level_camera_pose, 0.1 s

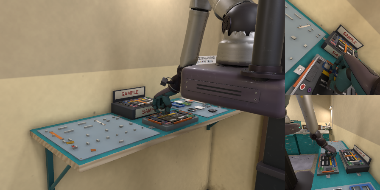R 92 327 1105, 0 100 0, -68 0 73, 5, tips 17 32 107, 18 61 108, 7 44 74, -10 40 66, -21 39 60. Base. Camera 355, 1 21 98, 100 -3 0
R523582526500600500432500573005t500500500i500500500m500500500r500500500l500500500 B500500500

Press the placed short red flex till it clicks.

R523582526500600500432500573002t500501500i500500499m499500500r500501499l500500501
